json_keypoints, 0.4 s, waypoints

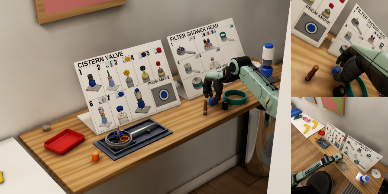R 573 -200 38, 16 -6 -99, 91 -38 17, 34, tips 20 29 149, 31 82 150, 8 82 150, -13 48 80. Base. Camera -368 1170 908, 62 -63 -46, -73 -69 -4
{"arm": {"points": [553.4, -192.7, 156.0, 548.2, -190.0, 33.2, 597.0, -210.2, 42.4], "thumb": [19.9, 29.2, 148.9], "index": [31.0, 81.5, 150.0], "middle": [7.8, 82.2, 149.7], "ring": [-13.5, 48.3, 80.0]}, "base": [0.0, 0.0, 0.000]}

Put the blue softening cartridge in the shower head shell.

{"arm": {"points": [553.6, -192.8, 152.1, 555.4, -192.9, 30.6, 590.8, -207.5, 37.3], "thumb": [19.4, 36.6, 148.9], "index": [31.0, 72.8, 150.1], "middle": [7.8, 74.0, 149.7], "ring": [-13.5, 48.3, 80.7]}}
